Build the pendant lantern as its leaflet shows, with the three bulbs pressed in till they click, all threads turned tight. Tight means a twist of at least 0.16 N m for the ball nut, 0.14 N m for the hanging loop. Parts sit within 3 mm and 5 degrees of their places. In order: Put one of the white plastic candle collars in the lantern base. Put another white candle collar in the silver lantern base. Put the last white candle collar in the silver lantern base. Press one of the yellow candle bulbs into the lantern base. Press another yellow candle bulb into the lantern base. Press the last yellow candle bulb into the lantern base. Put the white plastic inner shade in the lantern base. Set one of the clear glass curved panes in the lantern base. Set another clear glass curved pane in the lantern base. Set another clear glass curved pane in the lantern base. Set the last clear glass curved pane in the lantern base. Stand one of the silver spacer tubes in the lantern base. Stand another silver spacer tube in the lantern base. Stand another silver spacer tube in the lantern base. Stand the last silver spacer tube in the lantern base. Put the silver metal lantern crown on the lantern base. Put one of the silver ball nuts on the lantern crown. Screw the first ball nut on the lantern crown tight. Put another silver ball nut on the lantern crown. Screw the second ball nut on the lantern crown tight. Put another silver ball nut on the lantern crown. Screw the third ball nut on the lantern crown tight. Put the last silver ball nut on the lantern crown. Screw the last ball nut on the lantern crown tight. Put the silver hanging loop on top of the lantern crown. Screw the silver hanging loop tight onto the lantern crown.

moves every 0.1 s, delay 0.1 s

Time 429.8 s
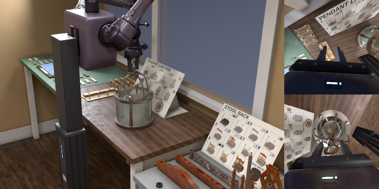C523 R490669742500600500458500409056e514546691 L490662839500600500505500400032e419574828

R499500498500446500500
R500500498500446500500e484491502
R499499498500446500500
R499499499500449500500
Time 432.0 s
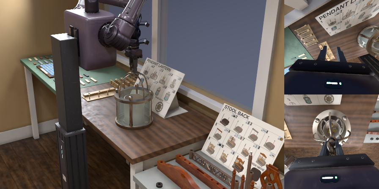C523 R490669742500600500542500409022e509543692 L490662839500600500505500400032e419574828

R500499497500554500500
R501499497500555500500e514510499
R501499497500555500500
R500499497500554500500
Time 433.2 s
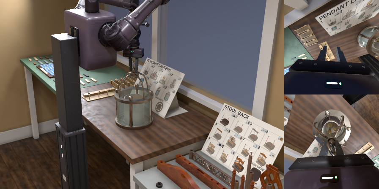C523 R490669742500600500408500539022e525555690 L490662839500600500505500400032e419574828

R499499496500555500500e509512501
R499499496500554500500e509512501
R499500496500554501500e508512501
R499500497500554501500e508512501
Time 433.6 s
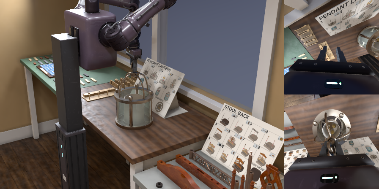C523 R490669742501600500477500597022e530561690 L490662839500600500505500400032e418574828

R498500497500554500500
R498500497500554500500
R498500497500554501500e507511500
R499500497500554501500
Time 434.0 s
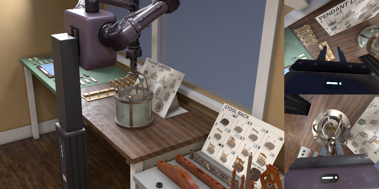C523 R490669742501600500548500588022e533566691 L490662839500600500505500400032e419574828

R499500498500554500500
R499500498500554500500e505511501
R499500498500554501500
R499500498500555500500
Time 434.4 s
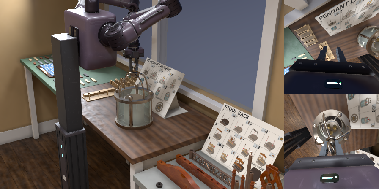C523 R490669742500600500599500513022e536572690 L490662839500600500505500400032e419574828

R499500498500542500533e504508500
R500499498500520501500
hold
R500499498500500500500
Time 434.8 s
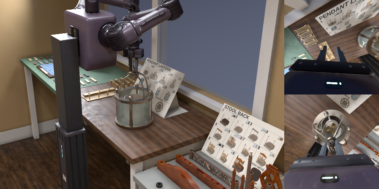C523 R490669742500600500593500465022e537574690 L490662839500600500505500400032e419574828

hold
hold
R499500499
hold
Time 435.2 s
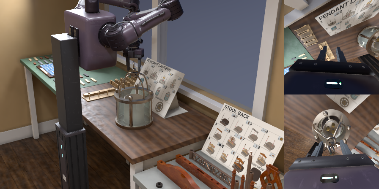C523 R490669741500600500593500464055e537574691 L490662838500600500505500400032e419574828

R499500498500487500500
R499499498500465500500
R499499498500451500500e496490500
R500499498500446500500
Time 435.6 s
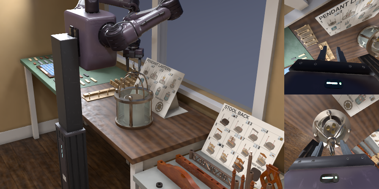C523 R490669742500600500599500489055e536573691 L490662839500600500505500400032e418574828

R500500498501445500500e494490500
R500500498501446500500
R499499499500446500500e494489500
R499499498500446500500
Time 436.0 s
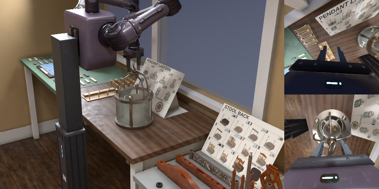C523 R490669742500600500575500566055e534568690 L490662839500600500505500400032e419574828

R500499499500446500500e493489500
R500500498500446500500
R499499498500446500500
R499499498500446500500e492488501
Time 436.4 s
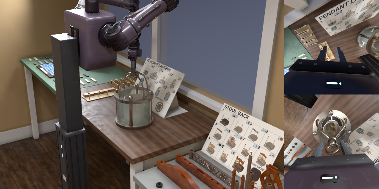C523 R490669742500600499491501600055e530562691 L490662839500600500505500400032e419574828

R500500498501446500500
R500500499501445500500e491489500
R500499499500445500500
R499499498500446500500
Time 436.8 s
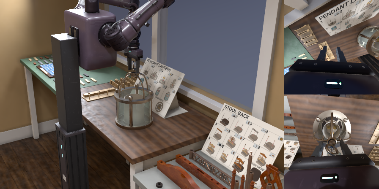C523 R490669742500600500426500567055e527558691 L490662839500600500505500400032e419574828

R499499498500446500500e490489500
R500499498500446500500
R500499499500446500500
R499500499500446501500e489490502
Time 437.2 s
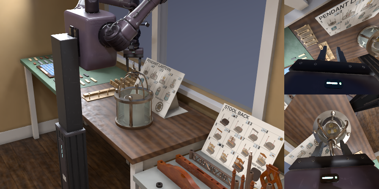C523 R490669742501600500402501480055e521552691 L490662839500600500505500400032e419574828

R500500498500446501500
R500499498501446500500
R499499498501446500500e487490502
R499500498500446500500
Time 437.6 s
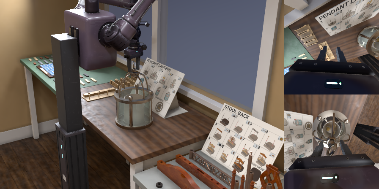C523 R490669742500600500440500420055e517548691 L490662839500600500505500400032e419574828

R499500498500446500500
R500499499500446500500
R500499498500446500500e484491502
R500500498500446500500
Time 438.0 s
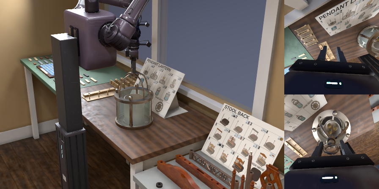C523 R490669742500600500520500402055e511544692 L490662839500600500505500400032e419574829

R499499498500458500500
R499499498500480500500
hold
hold
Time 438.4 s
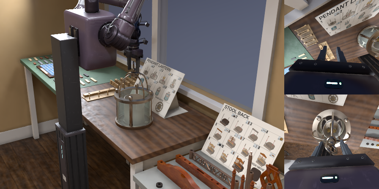C523 R490669741500600500571500430055e506541692 L490662839500600500505500400032e419574828

R500500499500501500460
R500499499500500500460
R500499498500500500460
R499499498500500500460
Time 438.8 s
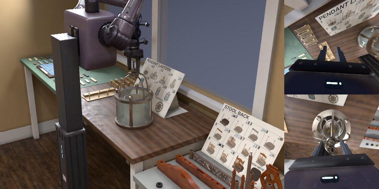C523 R490669742500600500571500430046e506541692 L490662839500600500505500400032e419574828

R499500498500500500461
hold
R500500497500504500500
R500500497500524500500
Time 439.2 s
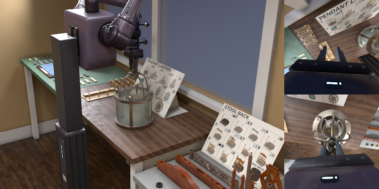C523 R490669742500600500571500429023e506541692 L490662839500600500505500400032e419574828

R500500497500544500500e512507500
R500500497500553500500
R500500497500554500500
R500500497500555500500
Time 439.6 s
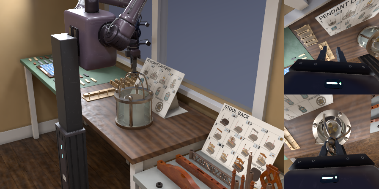C523 R490669742500600500523500403023e511544692 L490662839500600500505500400032e419574828

R500500497500555500500e513510501
R500500497500555500500
R500500497500555500500
R500500497500555500500e512511501
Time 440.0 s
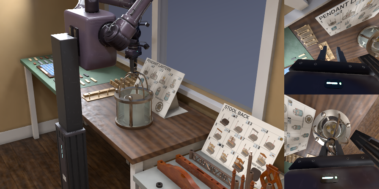C523 R490669742500600500443500418023e517548691 L490662839500600500505500400032e419574828

R500500497500555500500
R500500496500555500500
R500500496499555500500e511512501
R500500496499555500500e509511501
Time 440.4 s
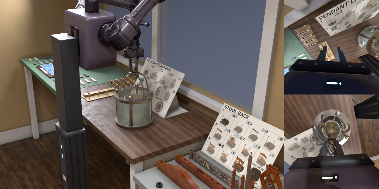C523 R490669742500600501401500487023e523553691 L490662839500600500505500400032e419574828

R499500496500554500500e510512501
R499500496500555500500e510512502
R499500496499555500500e510512502
R499500496499554501500e509513501
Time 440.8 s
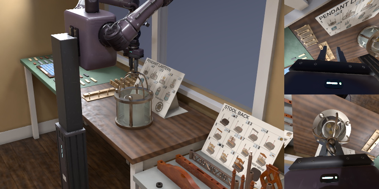C523 R490669742501600500431500573023e528559691 L490662839500600500505500400032e419574828

R499500497500554501500e509513501
R499500497500555500500
R499500497500555500500
R499500497500555501500e507513500
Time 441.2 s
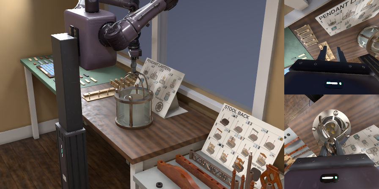C523 R490669742501600500508500600023e532564691 L490662839500600500505500400032e418574829

R499500497500555501500
R499500497500554500500
R499500497500554500500e506511501
R499500497500554500500
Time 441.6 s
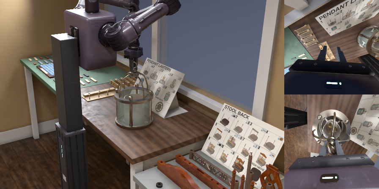C523 R490669742500600500573500569023e534568691 L490662839500600500505500400032e418574828

R499500497500554500500
R499500497500555500500e506511500
R499500498500551500533
R500500498500531500500
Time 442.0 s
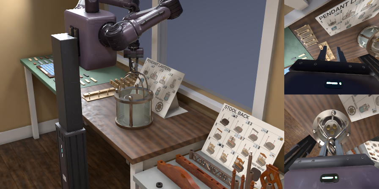C523 R490669742500600500598500482023e537573691 L490662839500600500505500400032e418574828

hold
R500500498500501500500
hold
hold
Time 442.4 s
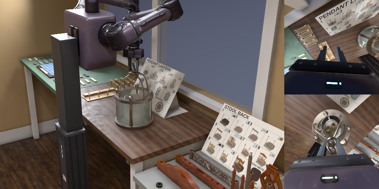C523 R490669742500600500594500465045e537574691 L490662838500600500505500400032e419574828

hold
hold
R499499498500496500500
R499499498500477500500e498494499
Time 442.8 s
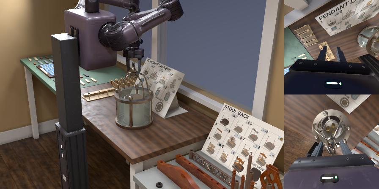C523 R490669742500600500594500466056e537574691 L490662839500600500505500400032e419574828

R499500498501457500500
R499500498501448500500
R500499498500446500500e494489500
R500499498500445500500
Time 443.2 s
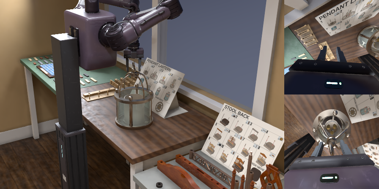C523 R490669742500600500596500530056e535570691 L490662838500600500505500400032e418574828

R499499499500446500500e494489501
R499500499500446500500
R500500498500446500500e493489501
R500499498501446500500
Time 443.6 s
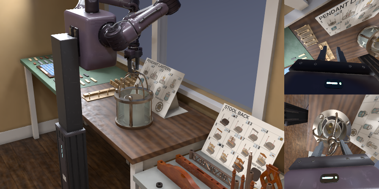C523 R490669742500600499542501591056e532565691 L490662839500600500505500400032e419574828

R500499498501446500500
R500499498500445500500e492489501
R499500498500445500500
R499500499500446500500e491489501
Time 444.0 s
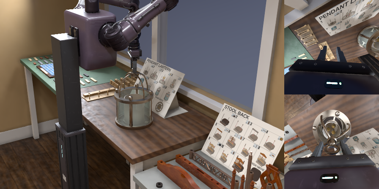C523 R490669741500600500470500595056e530561691 L490662838500600500505500400032e419574828

R500499499500446500500
R500499499501446500500
R499500498501446500500e490489500
R499499498500446500500
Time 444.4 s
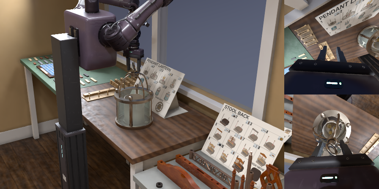C523 R490669742500600500409500541056e526557691 L490662839500600500505500400032e419574828

R500499498500446500500
R500499499500446500500e489490501
R500500498500446500500
R499500498500446500500
